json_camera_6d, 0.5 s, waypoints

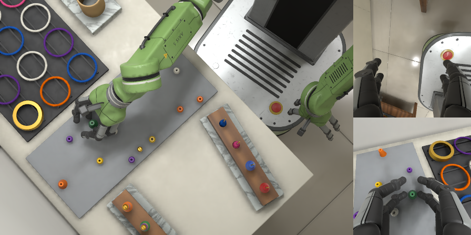R -214 16 1337, -56 41 72, -48 -87 13, 23, tips 18 -19 147, 18 19 147, -18 19 147, -18 -19 146. L 434 9 1768, 18 24 95, -79 -54 29, 126, tips 18 74 147, 18 -74 147, -18 -74 147, -18 74 147. Base. Camera 2146, 0 -14 -99
{"right": {"position": [-0.214, 0.016, 1.337], "rotation": [-0.680, 0.272, -0.681, -0.477, -0.870, 0.128], "gripper": 0.023, "thumb": [0.018, -0.019, 0.147], "index": [0.018, 0.019, 0.147], "middle": [-0.018, 0.019, 0.147], "ring": [-0.018, -0.019, 0.146]}, "left": {"position": [0.434, 0.009, 1.768], "rotation": [-0.584, 0.806, -0.096, -0.792, -0.539, 0.288], "gripper": 0.126, "thumb": [0.018, 0.074, 0.147], "index": [0.018, -0.074, 0.147], "middle": [-0.018, -0.074, 0.147], "ring": [-0.018, 0.074, 0.147]}, "base": [0.000, 0.000, 0.000]}

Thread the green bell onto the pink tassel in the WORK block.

{"right": {"position": [-0.214, 0.016, 1.341], "rotation": [-0.679, 0.272, -0.681, -0.477, -0.869, 0.128], "gripper": 0.013, "thumb": [0.018, -0.014, 0.147], "index": [0.018, 0.014, 0.147], "middle": [-0.018, 0.014, 0.147], "ring": [-0.018, -0.014, 0.147]}, "left": {"position": [0.434, 0.009, 1.768], "rotation": [-0.584, 0.806, -0.097, -0.792, -0.539, 0.288], "gripper": 0.126, "thumb": [0.018, 0.074, 0.147], "index": [0.018, -0.074, 0.147], "middle": [-0.018, -0.074, 0.147], "ring": [-0.018, 0.074, 0.147]}, "base": [0.000, 0.000, 0.000]}
